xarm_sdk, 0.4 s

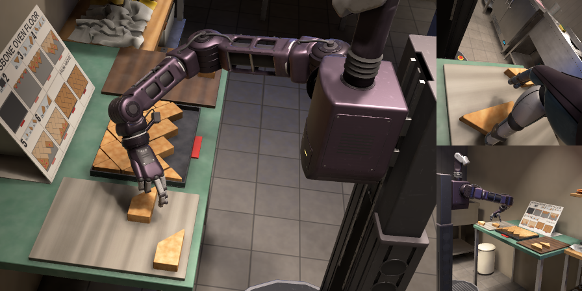R 452 -16 877, 0 0 -100, -62 79 0, 81, tips 13 -10 104, 20 87 105, 5 88 105, -8 34 56, -18 33 50. Base. Camera 347 964 1876, -3 -76 -65, -100 -3 8
arm.set_servo_cartesian([452.2, -16.1, 876.8, -179.9, -0.2, -142.0])
arm.set_gripper_position(850)
arm.move_thumb(12.6, -9.6, 103.5)
arm.move_index(19.6, 86.7, 105.1)
arm.move_middle(5.3, 88.4, 105.2)
arm.move_ring(-8.3, 33.7, 55.6)
arm.move_little(-18.3, 33.0, 50.2)
base.move(0.0, 0.0, 0.0)

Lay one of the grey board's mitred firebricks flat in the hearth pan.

arm.set_servo_cartesian([453.0, -15.7, 876.3, -179.9, -0.2, -142.0])
arm.move_thumb(12.7, -9.8, 103.6)
arm.move_index(19.6, 88.7, 105.0)
arm.move_middle(5.3, 88.6, 105.2)
arm.move_ring(-8.3, 33.9, 54.9)
arm.move_little(-18.2, 33.3, 49.3)
base.move(20.6, 81.3, -8.4)
